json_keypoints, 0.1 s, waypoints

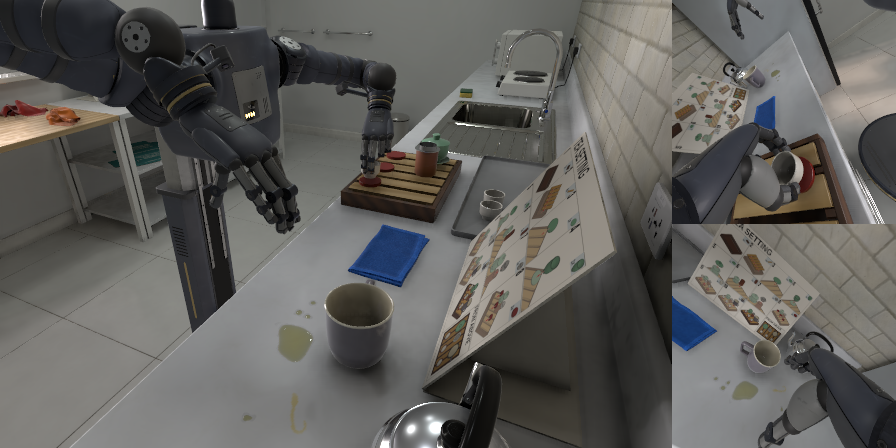R 388 -412 1124, 0 0 -100, 100 0 0, 96, tips 15 -12 123, 21 106 124, 4 106 125, -13 107 122, -28 104 102. L 363 132 995, 2 -1 -100, -24 97 -2, 42, tips 15 -18 124, 24 -75 125, 7 -76 125, -10 -42 56, -22 -41 51. Base. Camera 681 -808 1364, -35 80 -48, 92 40 0
{"right": {"points": [388.1, -411.8, 1244.4, 330.1, -411.8, 1124.4, 446.1, -411.8, 1124.4], "thumb": [14.9, -12.1, 123.1], "index": [21.1, 105.7, 124.2], "middle": [3.9, 106.3, 125.3], "ring": [-12.5, 106.7, 121.6], "little": [-28.2, 104.4, 102.2]}, "left": {"points": [360.8, 133.2, 1114.8, 355.2, 161.7, 994.3, 370.3, 101.7, 995.3], "thumb": [15.3, -18.4, 124.0], "index": [23.8, -74.6, 125.0], "middle": [6.5, -75.9, 125.4], "ring": [-10.4, -42.1, 56.2], "little": [-21.8, -41.4, 51.3]}, "base": [0.0, 0.0, 0.000]}

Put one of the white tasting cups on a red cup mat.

{"right": {"points": [388.4, -411.2, 1244.4, 330.4, -411.2, 1124.4, 446.4, -411.2, 1124.4], "thumb": [14.9, -12.0, 123.1]}, "left": {"points": [360.5, 133.0, 1105.1, 356.7, 154.4, 984.7, 368.3, 108.4, 985.5], "thumb": [15.3, -19.4, 124.0], "index": [23.8, -74.6, 125.1], "middle": [6.5, -75.5, 125.4], "ring": [-10.4, -43.1, 56.2], "little": [-21.2, -40.6, 52.1]}, "base": [-0.1, 0.0, 0.000]}
